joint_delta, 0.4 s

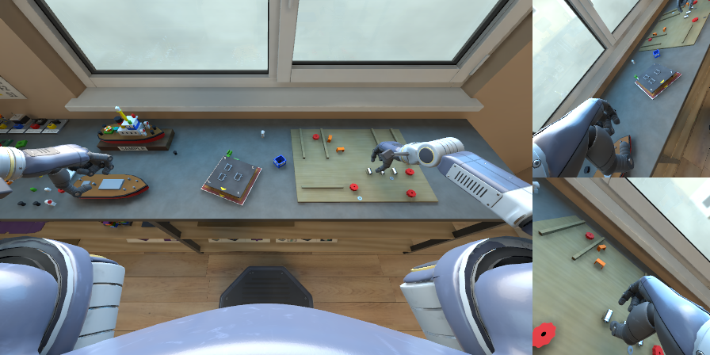R joints 78 79 -106 84 73 -36 11, 523 -417 65, 1 1 -100, 100 4 2, 19, tips 14 23 124, 15 70 125, 6 43 74, -10 40 66, -22 39 60. L joints 102 64 -59 106 92 -94 -31, 344 419 232, 0 -1 -100, -88 48 0, 21, tips 17 -22 107, 17 -72 108, 6 -43 74, -10 -40 66, -21 -39 60. Torso joints 563. Base. Head 0 57. Camera 102 0 630, 54 0 -84, 0 -100 0

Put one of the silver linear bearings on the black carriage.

R499495497499489504505499t500500500i499500500m500500500r500500500l500500500 L500500500500500500500501t500500500i500500500m500500501r500500500l500501499 B500500500
